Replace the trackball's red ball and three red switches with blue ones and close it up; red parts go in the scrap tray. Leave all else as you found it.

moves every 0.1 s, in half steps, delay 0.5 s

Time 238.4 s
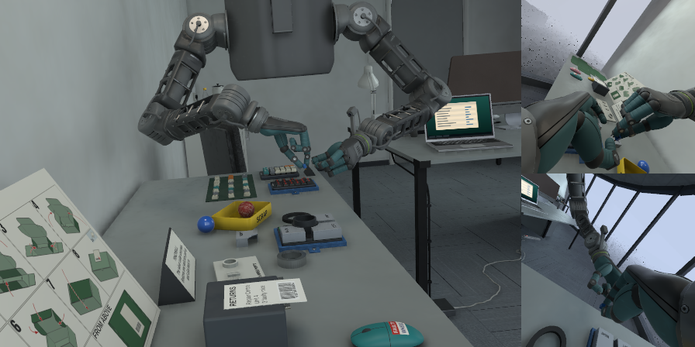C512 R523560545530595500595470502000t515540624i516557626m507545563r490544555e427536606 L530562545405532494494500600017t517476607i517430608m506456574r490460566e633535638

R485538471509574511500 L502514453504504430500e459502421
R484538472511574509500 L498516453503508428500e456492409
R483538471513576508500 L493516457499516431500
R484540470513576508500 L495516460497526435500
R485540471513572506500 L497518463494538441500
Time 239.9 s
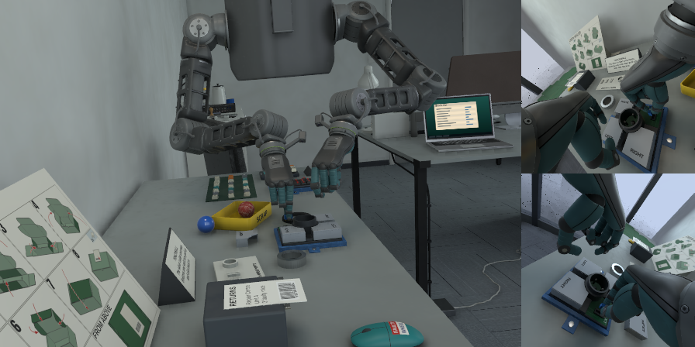C512 R512586528504600500505500400000t515540624i516557625m507545563r490544555e446548619 L534577517500600501562499578017t517475607i517430608m506456574r490460566e614525599

L501504494
L501500497500504500500
L500500500
hold
hold
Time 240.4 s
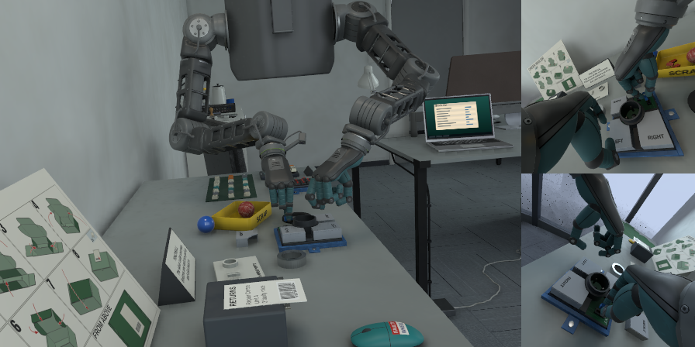C512 R512587528504600500505500400000t515540624i516557625m507545563r490544555e445548619 L534581508500600500590500543017t517475607i517430608m506456574r490460566e607519590

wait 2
R501506504491500508500
R502510506484500516500
R504514507484500516500
R502514503488500511500
R501512502492500506500
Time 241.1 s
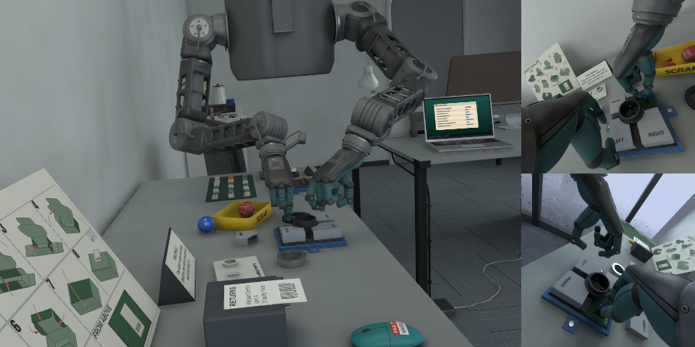C512 R512587528504600500505500400000t515540624i516557625m507545563r490544555e445548619 L534581508500600500592500540017t517475607i517430608m506456574r490460566e605519589

R500510500
R500506500
hold
Rt503510497i501489496
hold
